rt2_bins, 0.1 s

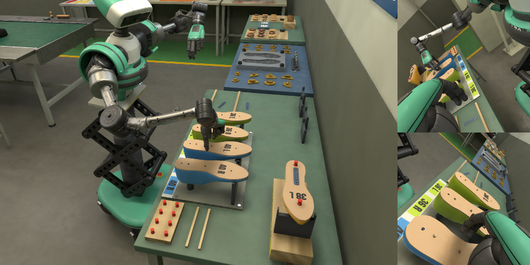R 525 -353 148, 2 1 -100, 4 100 1, 59, tips 16 10 124, 24 84 125, 6 84 125, -10 40 65, -21 39 59. L 344 143 302, 1 -1 -100, -3 100 -1, 58, tips 15 -10 124, 24 -83 125, 6 -83 126, -10 -40 66, -21 -39 59. Base. Camera 712 -1235 802, -21 80 -56, 97 23 -3

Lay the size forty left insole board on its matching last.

0 128 128 135 128 128 128 97 128 130 128 128 128 128 128 128 128 128 128 129 128 128 128 128 128 128 128 128 128 102 128 128 128 128 128 128 128 128 128 128 128 128 128 128 128 128 128 128
